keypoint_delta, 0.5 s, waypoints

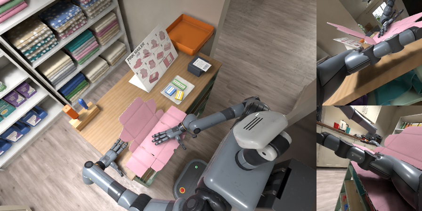R -4 1157 336, -33 86 -39, -89 -42 -16, 96, tips 124 2 33, 33 142 97, 6 154 100, -23 150 90. L -316 1133 255, 22 92 33, -51 39 -76, 96, tips 124 -1 32, 34 -145 93, 6 -153 101, -22 -147 94. Base. Camera 1970, -5 88 47, 100 6 0

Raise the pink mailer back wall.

R496508503514497496509509498t500498498i500500500m500491509r501492510 L515502490499501499499501499t500500500i500500500m500500500r501500500 B500500500
